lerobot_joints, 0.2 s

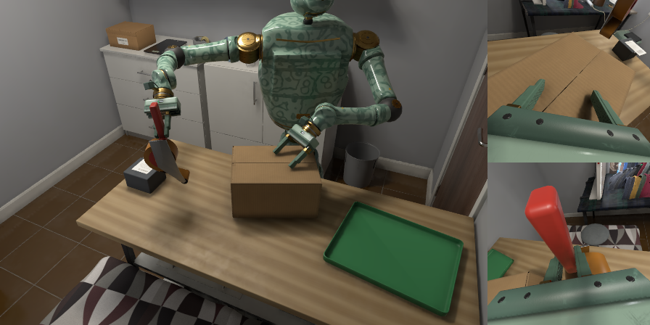R joints 66 84 -54 95 89 -43 29, 585 -515 324, 85 6 -52, 0 -99 -11, 22. L joints 64 16 -72 97 60 -56 33, 519 -110 180, 41 -70 -59, -86 -51 1, 88. Torso joints 343. Base. Camera 1545 -209 919, -80 -4 -60, -3 100 -2
{"right_j1.pos": 65.7, "right_j2.pos": 83.8, "right_j3.pos": -54.2, "right_j4.pos": 95.2, "right_j5.pos": 89.2, "right_j6.pos": -42.7, "right_j7.pos": 28.7, "right_grip.pos": 20, "left_j1.pos": 63.8, "left_j2.pos": 16.1, "left_j3.pos": -71.6, "left_j4.pos": 97.0, "left_j5.pos": 59.6, "left_j6.pos": -56.3, "left_j7.pos": 33.2, "left_grip.pos": 80, "t1.pos": 342.8, "forward.pos": 0.0, "left.pos": 0.0, "turn_left.pos": 0.0}

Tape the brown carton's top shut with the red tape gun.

{"right_j1.pos": 65.8, "right_j2.pos": 83.7, "right_j3.pos": -54.2, "right_j4.pos": 95.1, "right_j5.pos": 89.2, "right_j6.pos": -42.8, "right_j7.pos": 28.6, "right_grip.pos": 0, "left_j1.pos": 64.5, "left_j2.pos": 12.8, "left_j3.pos": -72.1, "left_j4.pos": 92.4, "left_j5.pos": 59.8, "left_j6.pos": -55.7, "left_j7.pos": 31.7, "left_grip.pos": 80, "t1.pos": 342.6, "forward.pos": -6.8, "left.pos": 12.6, "turn_left.pos": 0.0}
